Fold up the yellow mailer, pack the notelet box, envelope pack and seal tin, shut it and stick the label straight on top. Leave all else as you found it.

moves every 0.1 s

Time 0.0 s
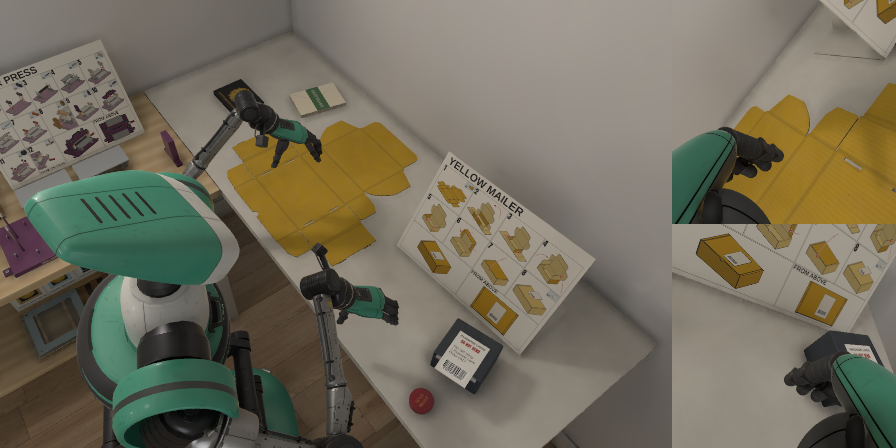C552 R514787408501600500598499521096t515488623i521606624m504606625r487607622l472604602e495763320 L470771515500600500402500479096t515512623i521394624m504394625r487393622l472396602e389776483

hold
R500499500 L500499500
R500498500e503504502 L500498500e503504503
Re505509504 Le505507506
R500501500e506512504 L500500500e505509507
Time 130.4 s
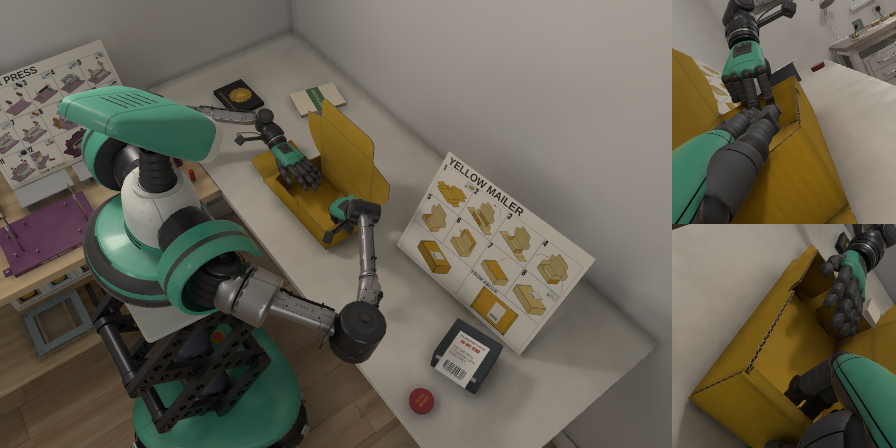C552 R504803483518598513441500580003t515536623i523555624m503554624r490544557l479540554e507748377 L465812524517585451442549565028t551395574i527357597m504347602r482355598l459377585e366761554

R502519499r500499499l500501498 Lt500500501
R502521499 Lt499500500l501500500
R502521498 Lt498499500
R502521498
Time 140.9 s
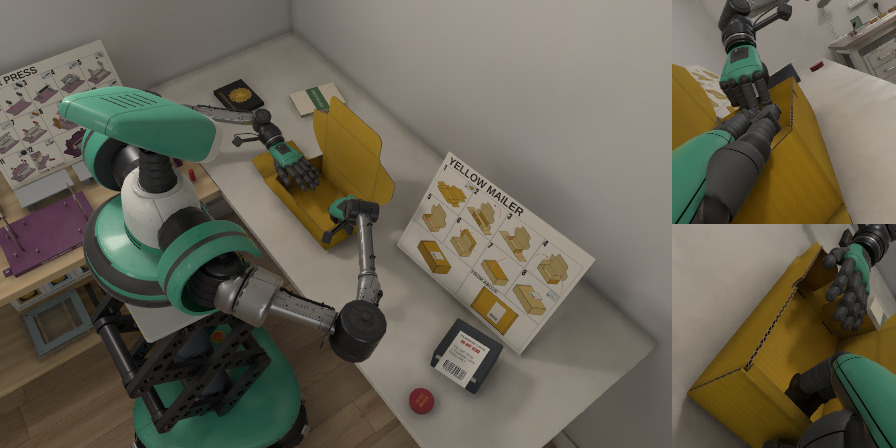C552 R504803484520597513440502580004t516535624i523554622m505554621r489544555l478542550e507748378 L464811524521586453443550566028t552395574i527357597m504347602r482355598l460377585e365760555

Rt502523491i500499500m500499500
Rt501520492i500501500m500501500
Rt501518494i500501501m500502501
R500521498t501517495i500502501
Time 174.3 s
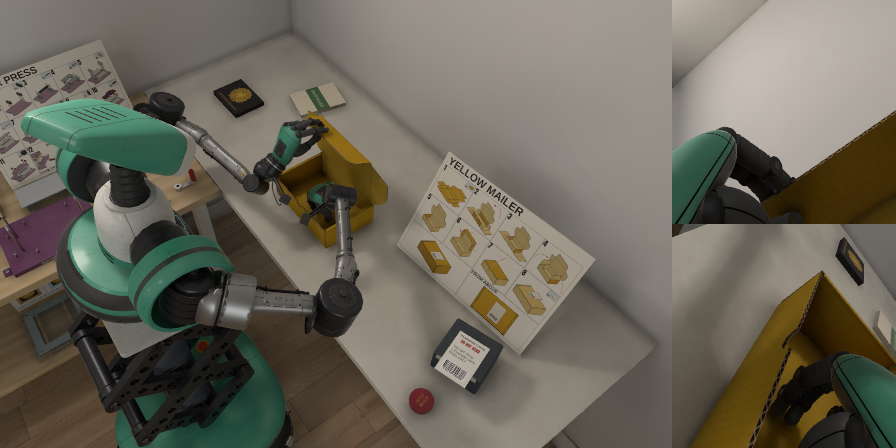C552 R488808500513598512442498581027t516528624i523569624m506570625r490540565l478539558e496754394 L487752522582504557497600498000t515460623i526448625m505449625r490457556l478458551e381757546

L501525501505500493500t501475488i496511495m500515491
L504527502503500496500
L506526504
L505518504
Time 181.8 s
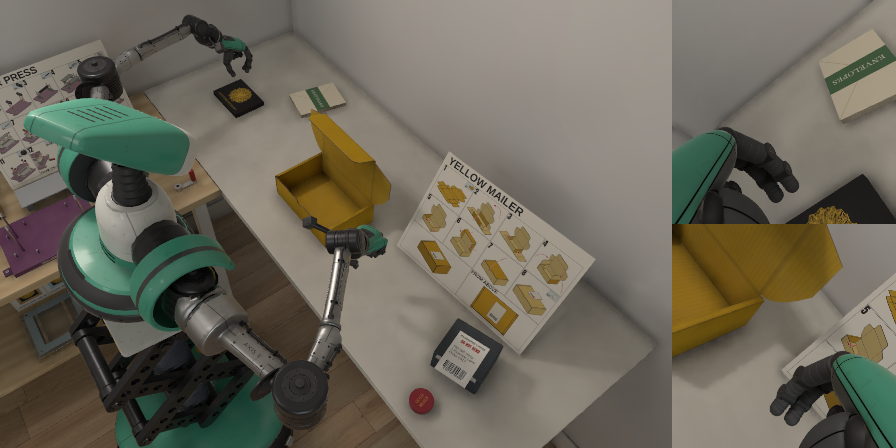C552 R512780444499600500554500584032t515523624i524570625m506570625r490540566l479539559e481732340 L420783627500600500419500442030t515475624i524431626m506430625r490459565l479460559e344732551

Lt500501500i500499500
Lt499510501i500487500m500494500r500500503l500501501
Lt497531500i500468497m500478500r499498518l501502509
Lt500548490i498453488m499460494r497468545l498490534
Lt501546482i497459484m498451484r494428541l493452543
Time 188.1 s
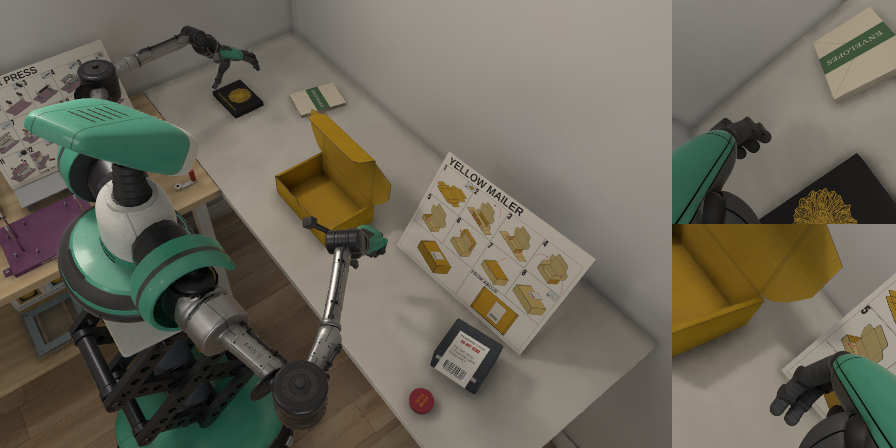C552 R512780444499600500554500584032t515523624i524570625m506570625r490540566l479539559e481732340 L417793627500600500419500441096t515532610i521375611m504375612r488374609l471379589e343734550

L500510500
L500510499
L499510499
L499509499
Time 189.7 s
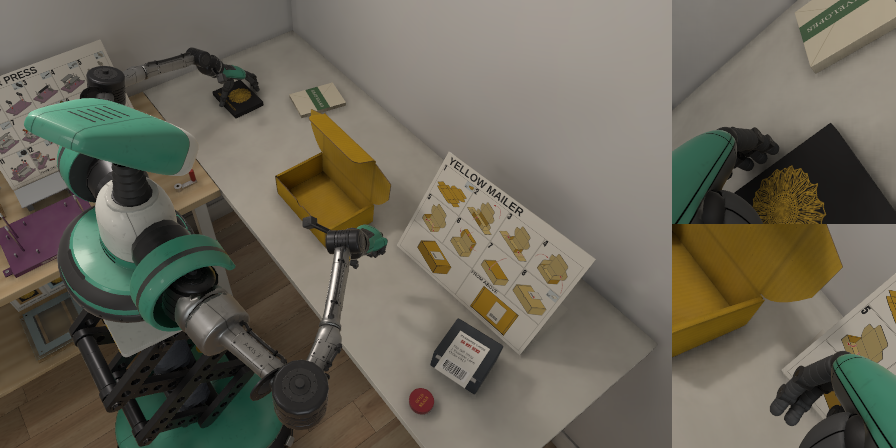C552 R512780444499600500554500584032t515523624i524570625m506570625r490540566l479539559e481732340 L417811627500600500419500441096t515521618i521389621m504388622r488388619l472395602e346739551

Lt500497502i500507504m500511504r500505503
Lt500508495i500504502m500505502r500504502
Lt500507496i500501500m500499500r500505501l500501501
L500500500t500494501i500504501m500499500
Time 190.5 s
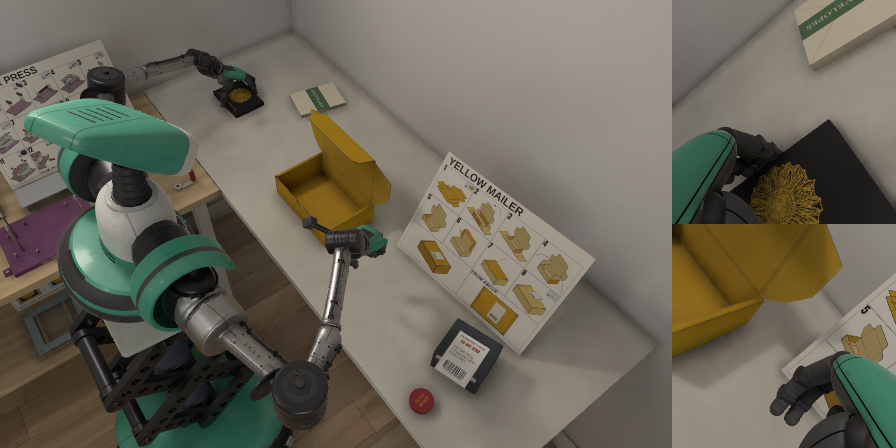C552 R512780444499600500554500584032t515523624i524570625m506570625r490540566l479539559e481732340 L417811627500600500420500441096t515517619i521395624m504396625r488396622l472398603e346739551

Lt501486504i499511503
hold
Lm500503500l501500500
hold
L500498500
L500495500
L500490500
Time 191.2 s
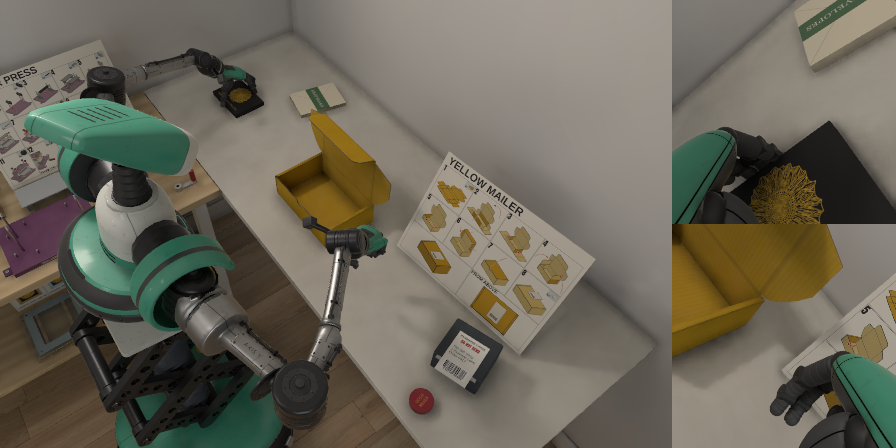C552 R512780444499600500554500584032t515523624i524570625m506570625r490540566l479539559e481732340 L417810627500600500419500441096t515518619i521396625m504397625r488397622l472399604e346739551

L500484500
L500473500
L500464499
L500459500t499486504i500510502
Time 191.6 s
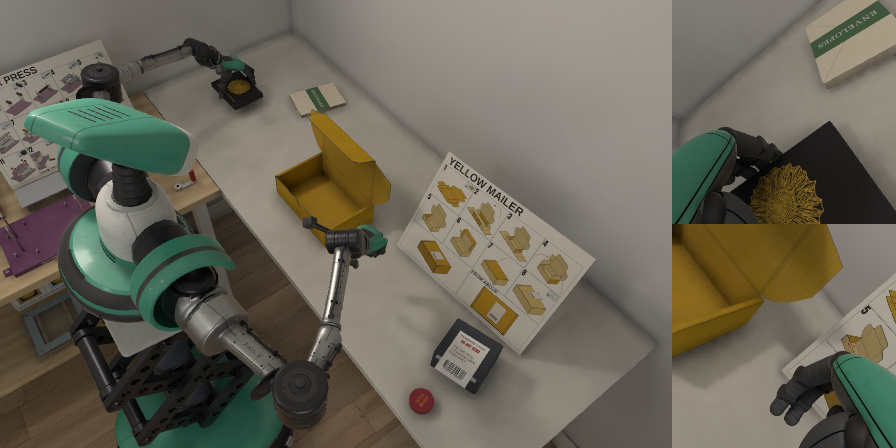C552 R512780444499600500554500584032t515523624i524570625m506570625r490540566l479539559e481732340 L417799627500600501420501441096t515518619i521396625m504397625r488397622l472399604e343736550

L500459500
L500459500
L500463499499500500500e499488501
L500477499e500492500
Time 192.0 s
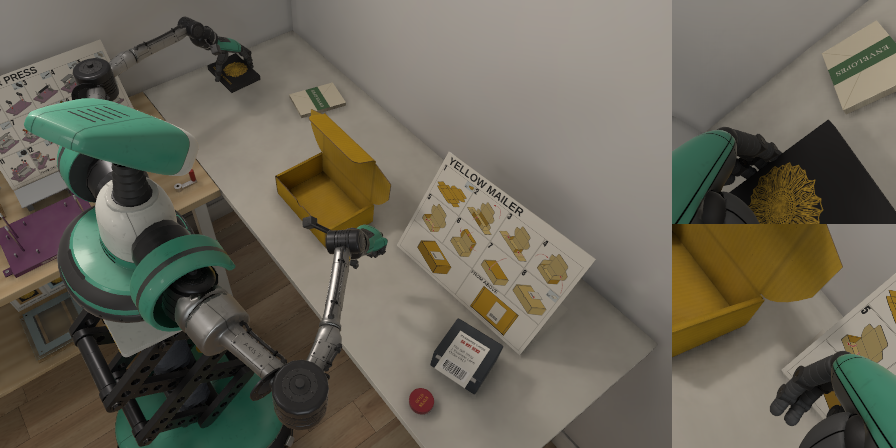C552 R512780444499600500554500584032t515523624i524570625m506570625r490540566l479539559e481733340 L417783627500600500420500441096t515517619i521396624m504396625r488397621l472399604e341732550

L500491500
hold
hold
hold
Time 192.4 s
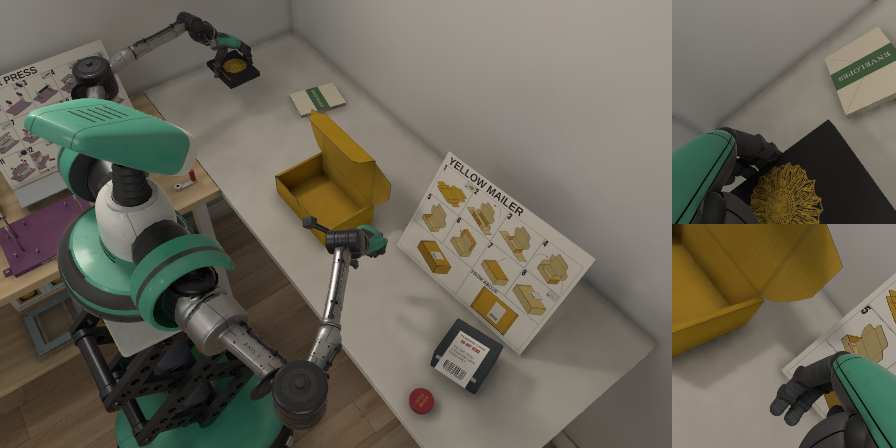C552 R512780444499600500554500584032t515523624i524570625m506570625r490540566l479539559e481732340 L417781627500600500419500441096t515517619i521396624m504396625r488397621l472399604e342731550

hold
L511498480
L522498460t498488504r500506501
L526497451
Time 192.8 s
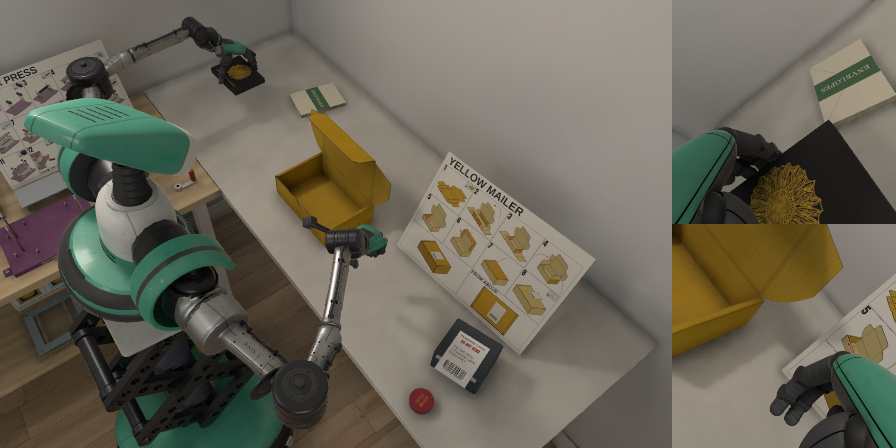C552 R512780444499600500554500584032t515523624i524570625m506570625r490540566l479539559e481732340 L422780616500600500420500441096t514518619i521397624m504396625r488397622l472399604e338731549

L527497451
L527498452
L526499452t501486504i500507502r500504501
L526498452499501500500m500502500
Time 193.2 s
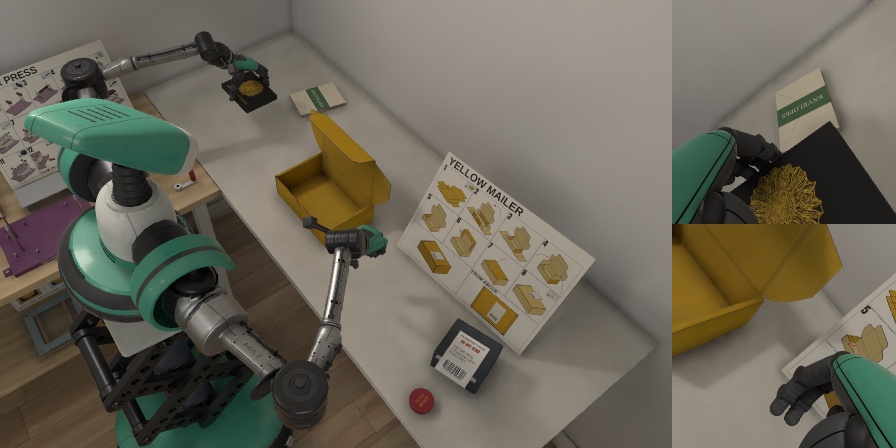C552 R512780444499600500554500584032t515523624i524570625m506570625r490540566l479539559e481732340 L433780595500600501420500441096t514518619i521396624m504397625r488397622l472399604e335731548

L527498452i500508502
L527498452t499488504i500510503r501506501
L527498452e512498505
L527498452
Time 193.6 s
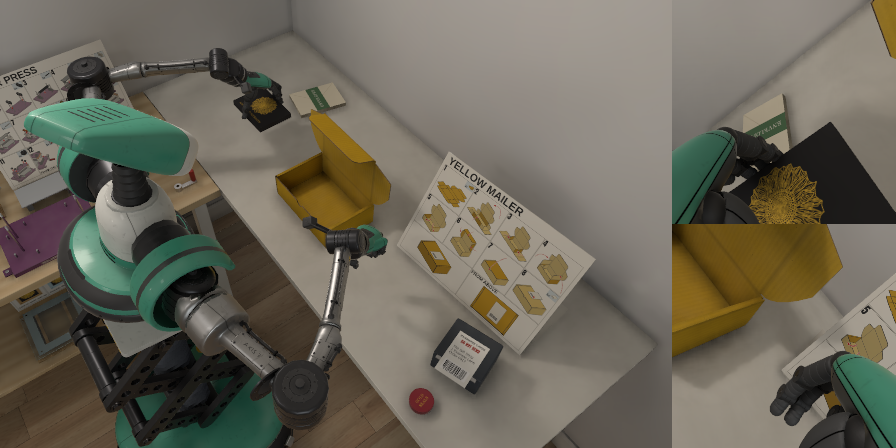C552 R512780444499600500554500584032t515523624i524570625m506570625r490540566l479539559e481732340 L445779574500600500419500441096t514519619i521396625m504397625r488398622l472399604e339731549

L526497452
L526498452
L526498452
L527498452e533499506
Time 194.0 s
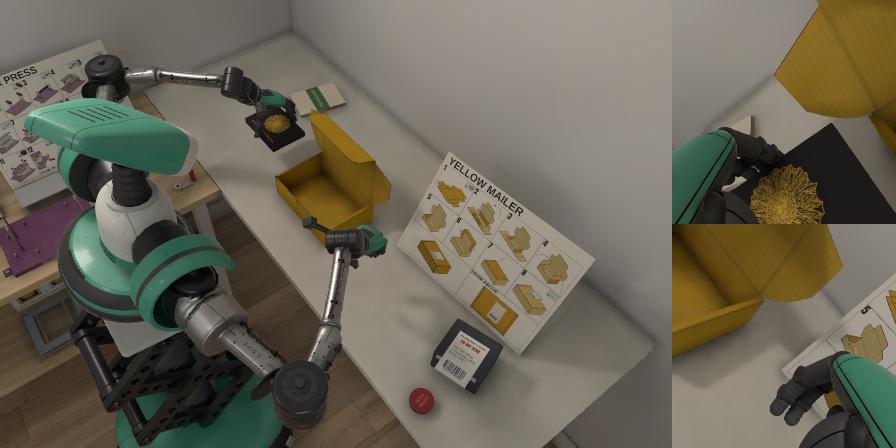C552 R512780444499600500554500584032t515523624i524570625m506570625r490540566l479539559e481732340 L454778556500600500419500441096t514519619i521397625m504397625r488398622l472399604e349731552

L527498452500501500500e536498505
L526498452e539499503
L526499451e540500502
L527497452e544499499
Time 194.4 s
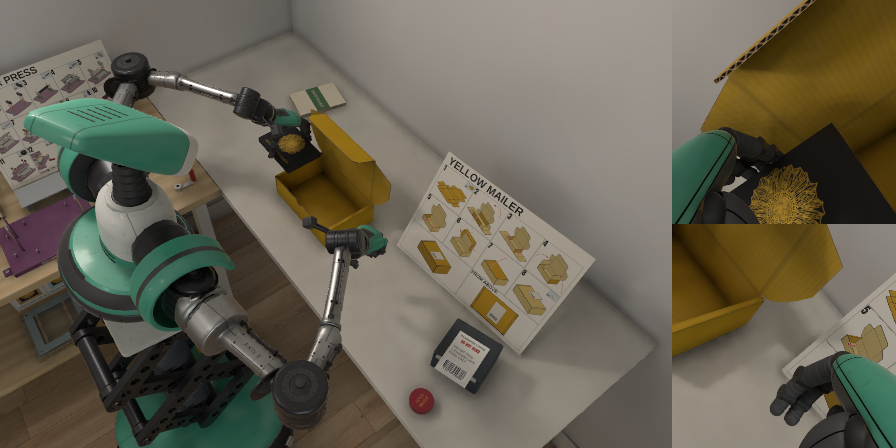C552 R512780444499600500554500584032t515523624i524570625m506570625r490540566l479539559e481732340 L467778532500600500419500441096t514519619i521397625m504397625r488398622l472399604e366731553

L526498452e547500495
L526498452t501487505i499508502r500504501e547500492
L526498453499501500500e547499488
L525500458t501487504e543500486
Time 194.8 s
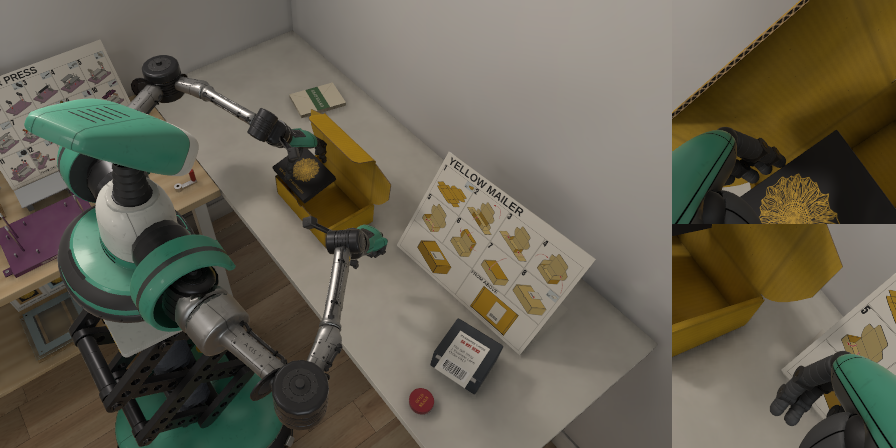C552 R512780444499600500554500584032t515523624i524570625m506570625r490540566l479539559e481732340 L478777512500600500419500442094t515510622i520403627m504398625r488401622l472399604e386731550

L524503467t501487503r500499500l500499500e537501485
L522510485t500492501
L519514501t500520493i501492498m500498500r499495499l500498499
L510510506t500521493l500499500
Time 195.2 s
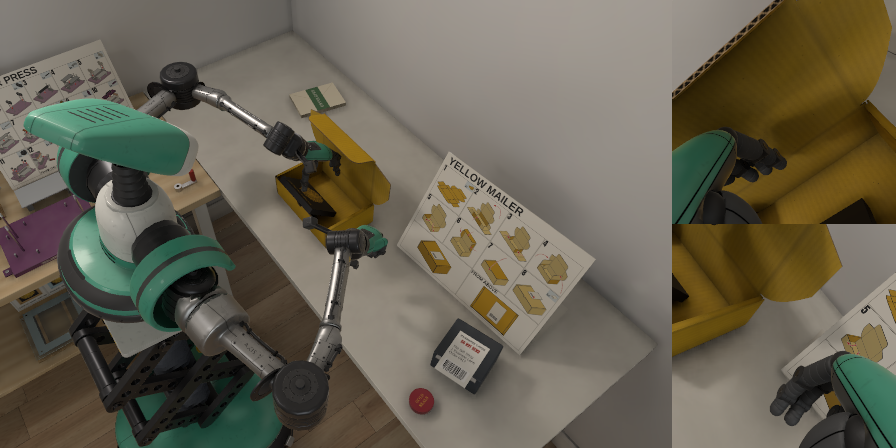C552 R512780444499600500554500584032t515523624i524570625m506570625r490540566l479539559e481732340 L487781507499600500419499442096t515514621i521400626m504398625r487397622l472397603e397732545

L503503503t500508499
Lt500495503r500499500
hold
Lt500494502i500501500m500501500r500501500l500501501
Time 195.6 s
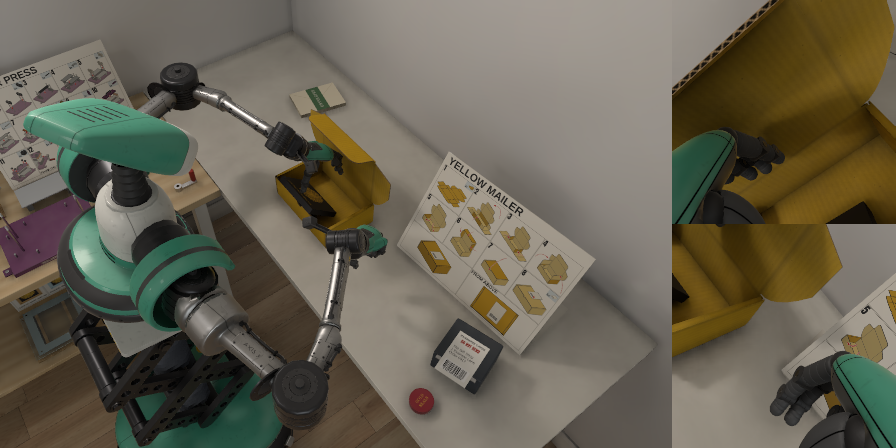C552 R512780444499600500554500584032t515523624i524570625m506570625r490540566l479539559e481732340 L487781507500600500418500442096t515514622i521397625m504397625r487396622l472397603e398733545

L494500500499500501500t500491503i500507501m500506500r500507500l500505503
L486502500499500502500t500488502m500511500r500512500l500506503
L481502500499500502500i500505500m500505500r500505500l500504502
L480503500498500502500i500503500m500505500r500504500l500503501
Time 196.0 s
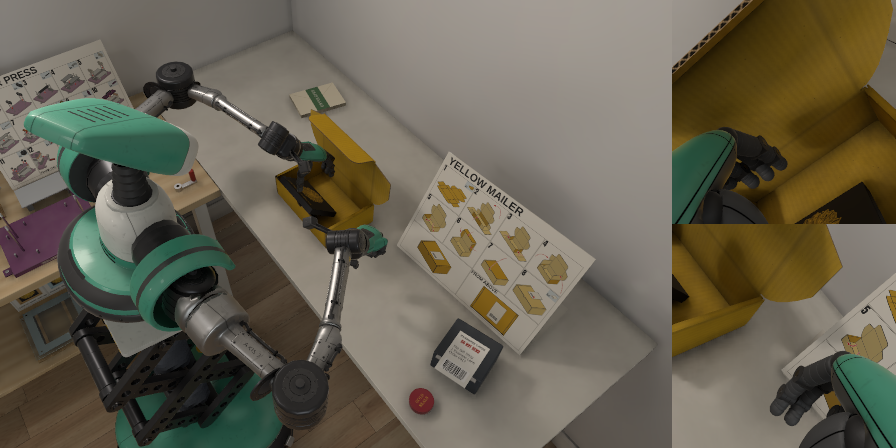C552 R512780444499600500554500584032t515523624i524570625m506570625r490540566l479539559e481732340 L481782507498600498418497442081t515502624i521405626m504405625r487405622l472403606e394733546

L481503500498500503500t500496500i500503500l500502501
L483503501498500503500i500501500m500501500l500503501
L488504501498500503500t500488501i500505500m500503500l500502501
L495507501498500504500t500499500i500501500m500501500l500499500
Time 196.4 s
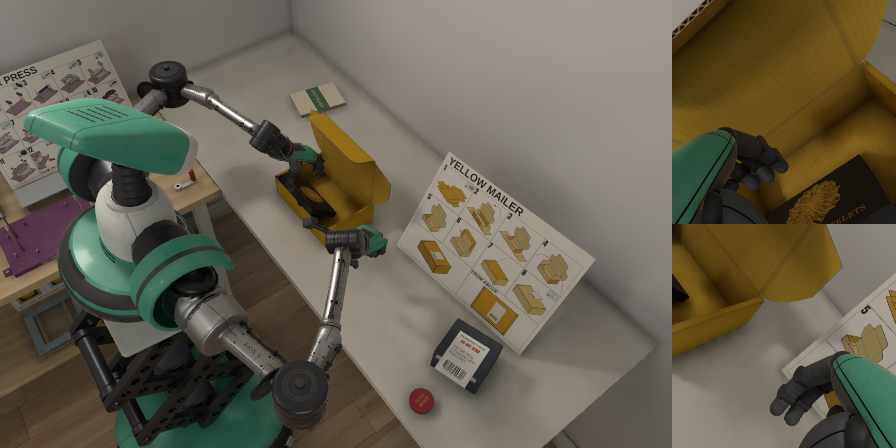C552 R512780444499600500554500584032t515523624i524570625m506570625r490540566l479539559e481732340 L475784507494600495419492442070t515494625i521409626m504409625r487407622l472406607e389734548

L499508501497500504500i500501500l501500500
L501508501497500504500m500499500l500501500
L501506502
hold
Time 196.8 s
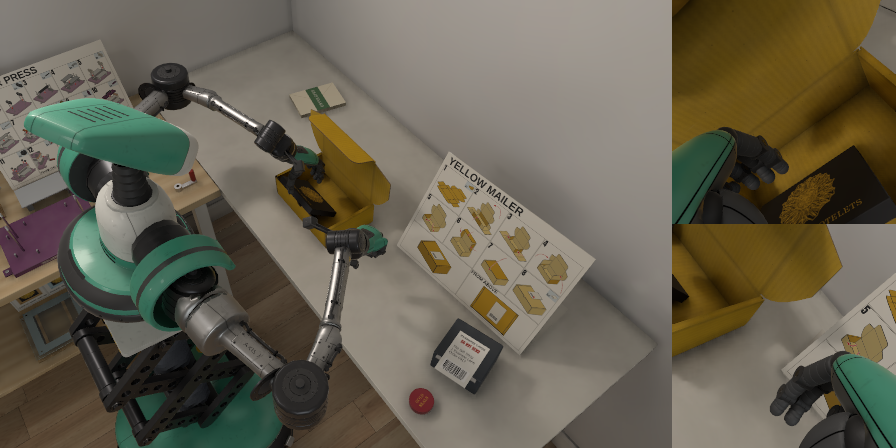C552 R512780444499600500554500584032t515523624i524570625m506570625r490540566l479539559e481732340 L475787508489599492419486443074t515498624i521409626m504408625r487407622l473410609e390735548

L500500500500500500500
hold
hold
L502503502500500501500
L505509503499500502500
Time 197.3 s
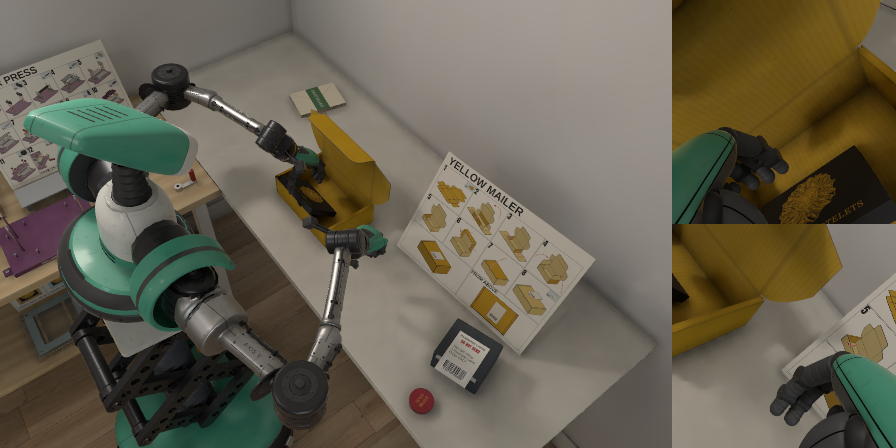C552 R512780444499600500554500584032t515523624i524570625m506570625r490540566l479539559e481732340 L475788508488599492419485443074t515498624i521409626m504408625r487407622l473410609e390735548

L506512504498500502500
L507511504498500502500
L507509505498500502500e505500498
L506507505498500502500
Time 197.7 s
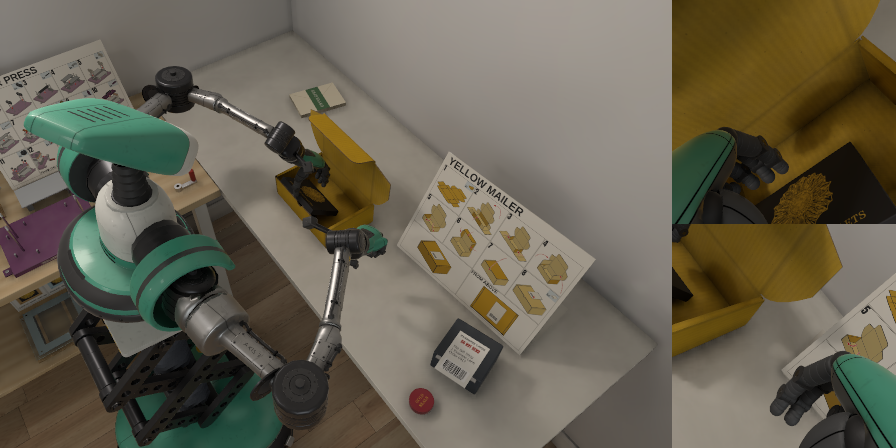C552 R512780444499600500554500584032t515523624i524570625m506570625r490540566l479539559e481732340 L478793510484598489420481443075t515498624i521409626m504408625r487407622l473410609e392737547

L506506504499500502500
L504508503
L503510502
L502511502
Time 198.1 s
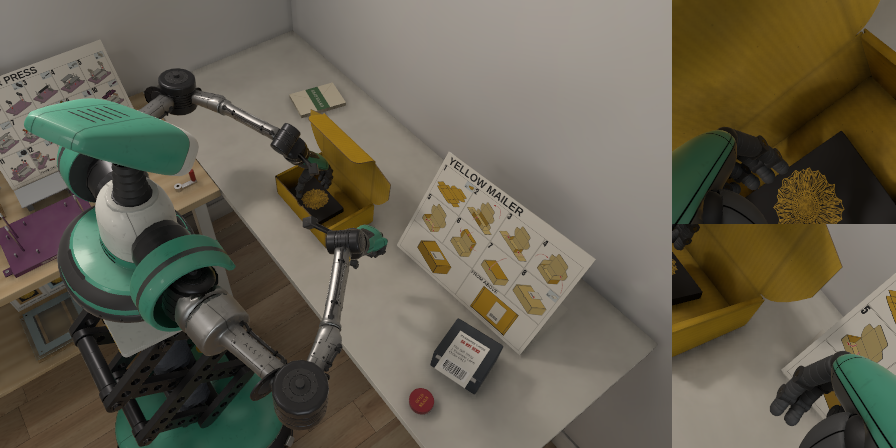C552 R512780444499600500554500584032t515523624i524570625m506570625r490540566l479539559e481732340 L480797511483598488420479443075t515498624i521409626m504408625r487407622l473410609e394738546

L501511501
L500512501
L500509500
L500503500
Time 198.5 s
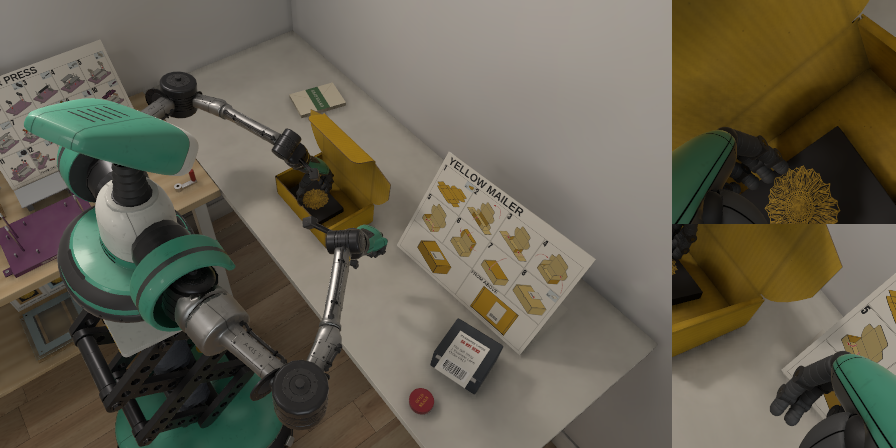C552 R512780444499600500554500584032t515523624i524570625m506570625r490540566l479539559e481732340 L480801511483598488420479443075t515498624i521409626m504408625r487407622l473410609e394740546

hold
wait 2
L500502500500500499500
L499507499501500498500
L499507499
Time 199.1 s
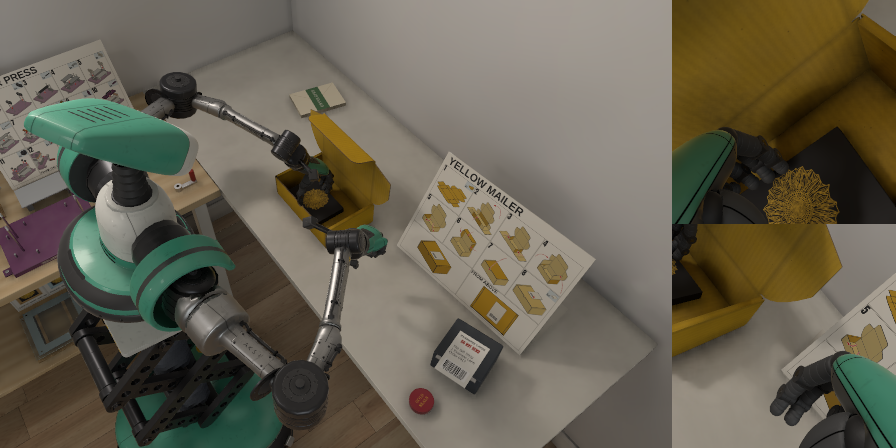C552 R512780444499600500554500584032t515523624i524570625m506570625r490540566l479539559e481732340 L481802511484598488420480443075t515498624i521409626m504408625r487407622l473410609e394741546

L499504500
hold
L500501500
L502501500
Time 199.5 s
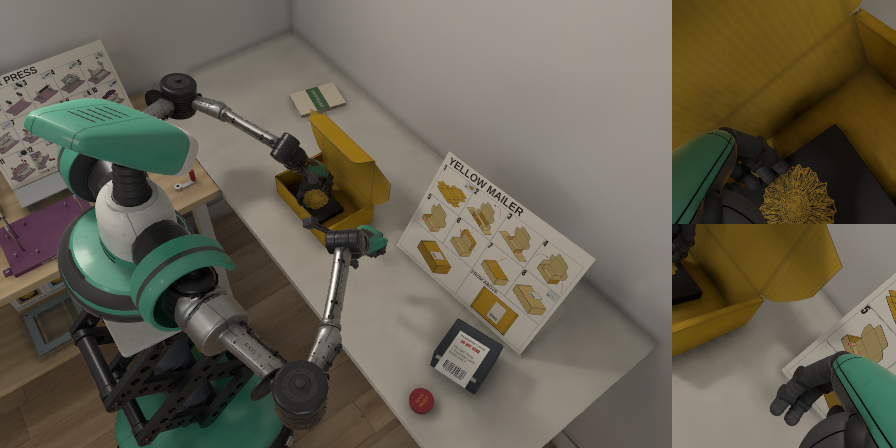C552 R512780444499600500554500584032t515523624i524570625m506570625r490540566l479539559e481732340 L480803511485598489420481443075t515498624i521409626m504408625r487407622l473410609e394741546

L504502500501500499500
L505502500502500498500
L506502500502500497500i500499499
L507502501i500498499
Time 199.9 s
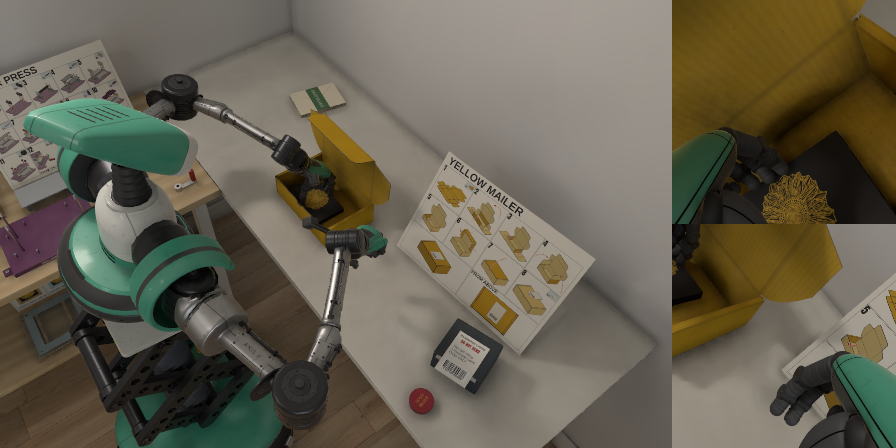C552 R512780444499600500554500584032t515523624i524570625m506570625r490540566l479539559e481732340 L482804511488599491420485443074t515498624i521409626m504409625r487407622l473410609e395742545

L507501501502500498500
L506501500502500498500
L506501500502500498500
L504500501501500498500i500501501
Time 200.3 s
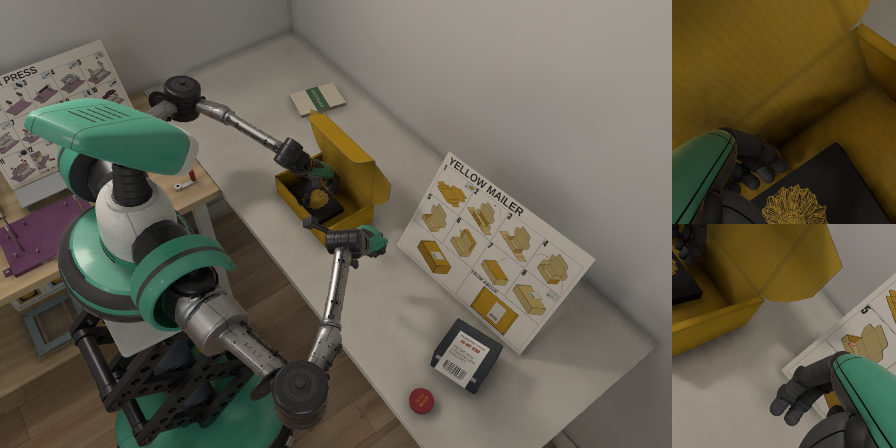C552 R512780444499600500554500584032t515523624i524570625m506570625r490540566l479539559e481732340 L485805512490599494419489442075t515498624i521408625m504408625r487407622l473410609e396742544

L502499500
L500499500
hold
L500499500
L498488498
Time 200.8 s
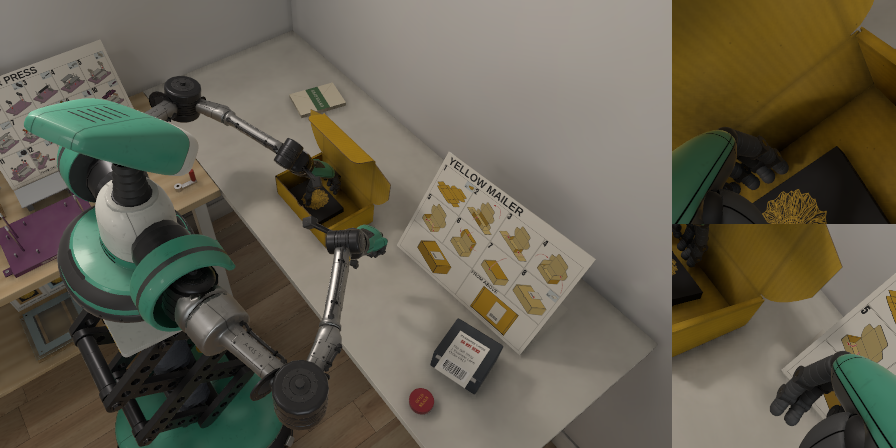C552 R512780444499600500554500584032t515523624i524570625m506570625r490540566l479539559e481732340 L486804512491599494419489442075t515498624i521409626m504408625r487407622l473410609e396743544

L495472495
L492463492499500501500
L490462490498500503500
L485470484497500505500e500485502
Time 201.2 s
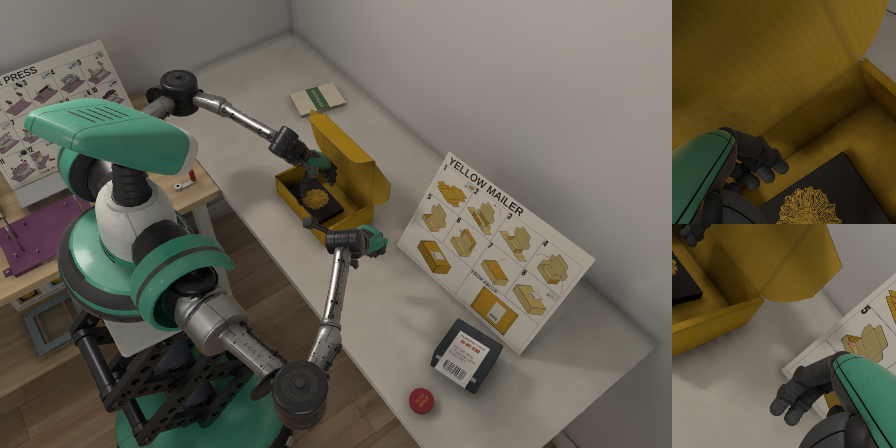C552 R512780444499600500554500584032t515523624i524570625m506570625r490540566l479539559e481732340 L483791509490599493419488442075t515498624i521409626m504408625r487407622l473410609e395738545

L478482475496501506500e500490501
L472492469495501507500e499496501
L469495467495500507500e500499500
L477498476496500505500
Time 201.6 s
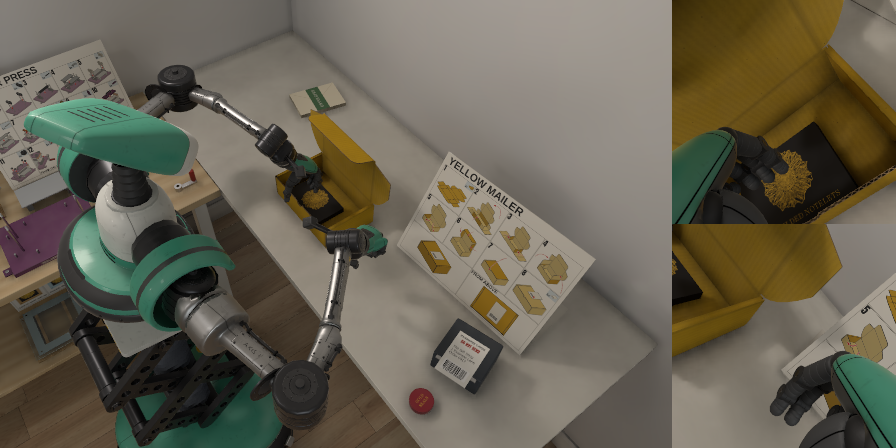C552 R512780444499600500554500584032t515523624i524570625m506570625r490540566l479539559e481732340 L471785497481597487421477444075t515498624i521409626m504408625r487407622l473410609e395735546

L490499489
hold
hold
Lt505505500i500495500m500496500r500496500
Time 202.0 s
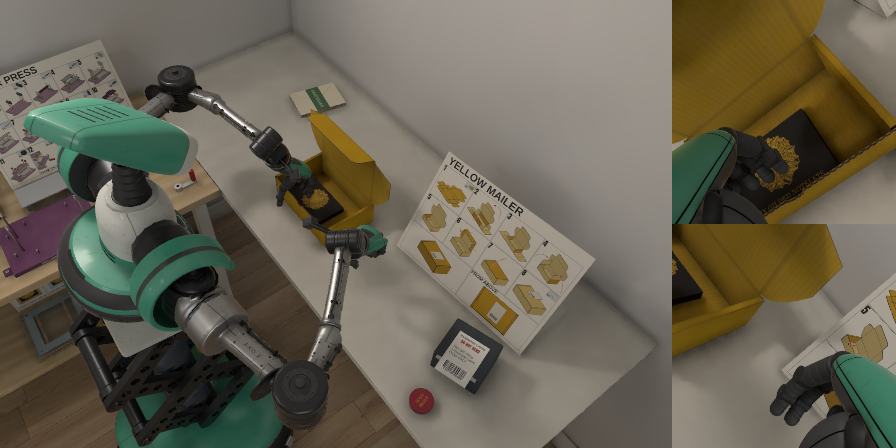C552 R512780444499600500554500584032t515523624i524570625m506570625r490540566l479539559e481732340 L468785494479597485421474444075t515498624i521409626m504408625r487407622l473410609e395735546

L500500500t512512499i500492499m500487499r500489499l501494498
Lt511517497i502487497m501487499r499487498l500495498
Lt511518494i502487496m501487498r498487497l498496499
Lt511517492i502487496m500487497r498487496l497496499
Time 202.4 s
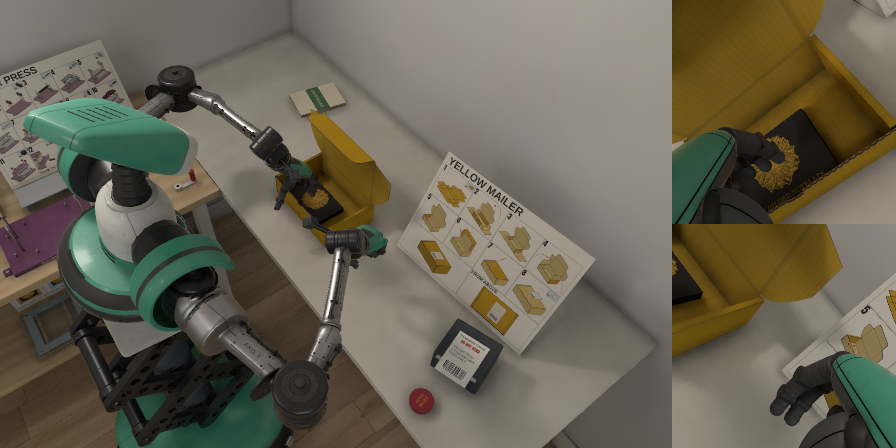C552 R512780444499600500554500584032t515523624i524570625m506570625r490540566l479539559e481732340 L468785494479597485421474444096t528516622i522395623m504394624r486393620l473407608e395735546

Lt510513492i501487495m500487496r499487495l497496498
Lt508508495i501488494m500487496r499488494l498496498
Lt506503497i501489494m500487495r499488494l499496498
Lt507501498i501490494m500489496r499489494
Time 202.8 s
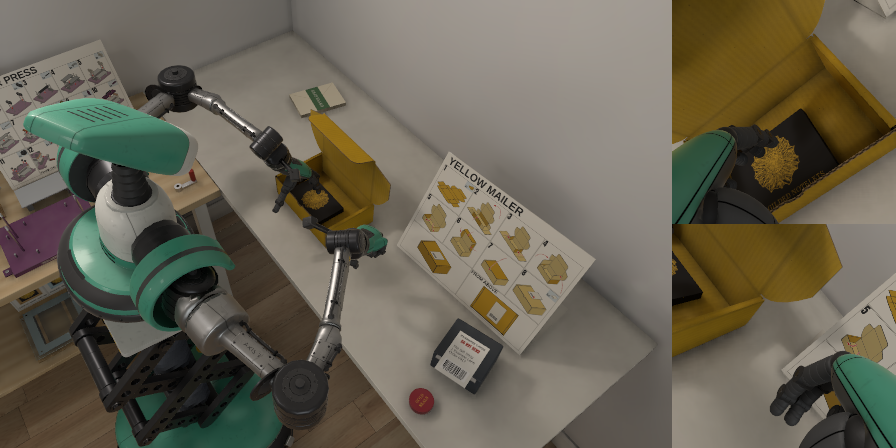C552 R512780444499600500554500584032t515523624i524570625m506570625r490540566l479539559e481732340 L468785494479597485421474444096t540527615i524379616m504376619r485376613l471404607e395735546

Lt510502496i501490493m500492497r499492495l499496498
Lt510501497i501492494m500494498r500494496l499496498
Lt511500496i501493494m500495498r500495497l499496498
Li501494495m500496498
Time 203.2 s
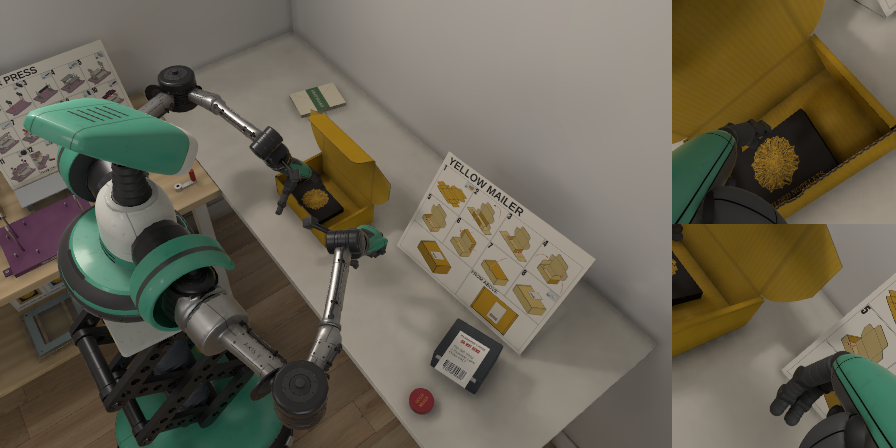C552 R512780444499600500554500584032t515523624i524570625m506570625r490540566l479539559e481732340 L468785494479597485421474444096t553526612i525367608m504366615r484366607l470403606e395735546

Lt514491498i501495495m500496498
Lt533446494i501496495m500495497r500498499
Lt528405479i501494494m500491495r499495496l495488493
Lt491390466i501494494m500486490r499493494l492481486
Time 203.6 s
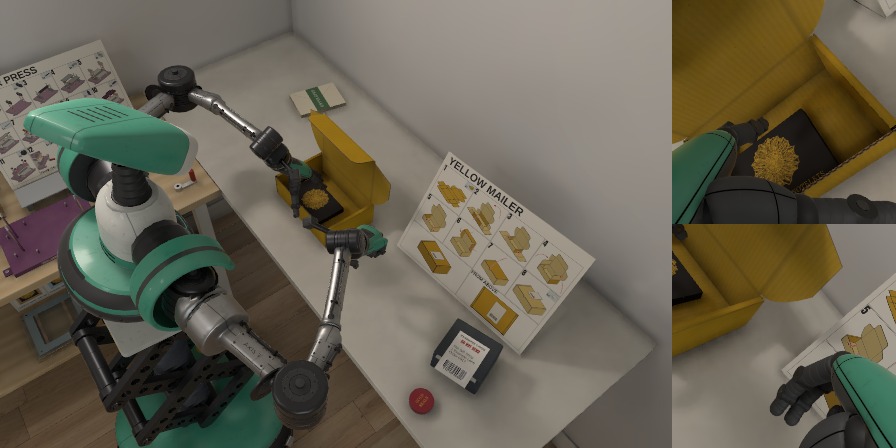C552 R512780444499600500554500584032t515523624i524570625m506570625r490540566l479539559e481732340 L468785494479597485421474444096t590475602i526363604m504359611r484362605l469399604e395735546

Lt471424473m500489491r499493493l492481485
Lt470464488i500497496m500493494l494484484
Li500497496l497492491
Lt490495499
